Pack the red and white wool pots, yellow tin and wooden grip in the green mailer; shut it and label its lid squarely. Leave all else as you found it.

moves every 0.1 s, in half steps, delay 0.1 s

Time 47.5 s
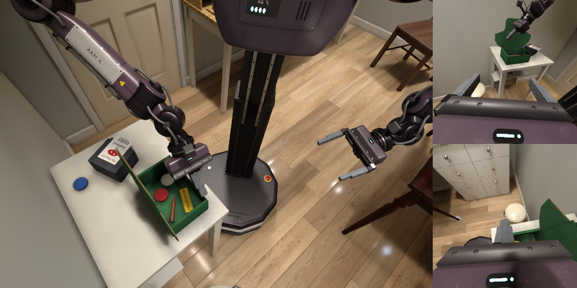C555 R493651314536574443416500446000e410561387 L583645338409533476473496596110e664544362

B501511459
R502498501 B502514448
B502517439
B502519433
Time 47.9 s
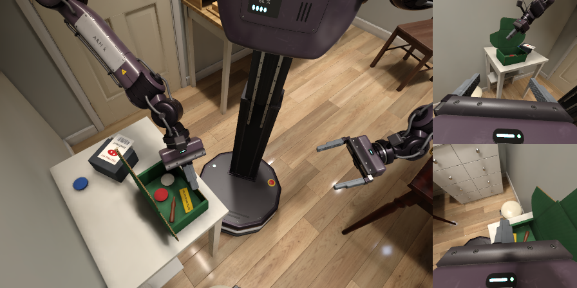C555 R485651320527574438408500460000e415561405 L578645329406533491489496599110e661544341

B502520429
B502520428
B502519431
B502518436
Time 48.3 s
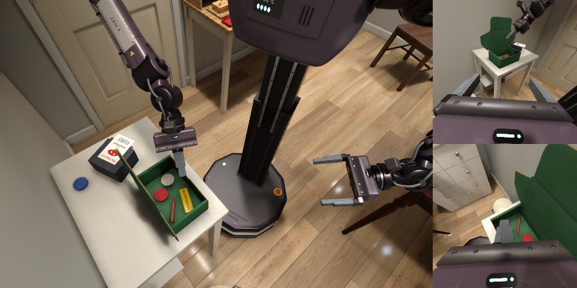C555 R477651331513574434402500481000e426561429 L569645319406533512511496599110e652544312

B501516444
B501513453
B501509465
B500506479
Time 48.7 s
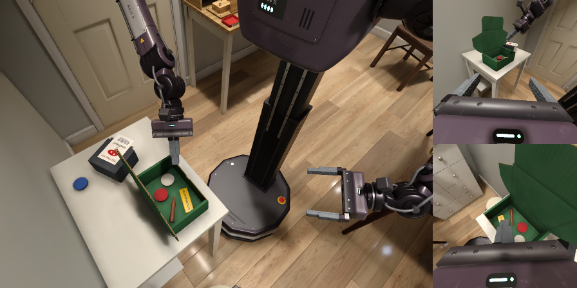C555 R472651339503574433400500496000e437561444 L562645314409532525526496597110e643544295

hold
hold
hold
hold
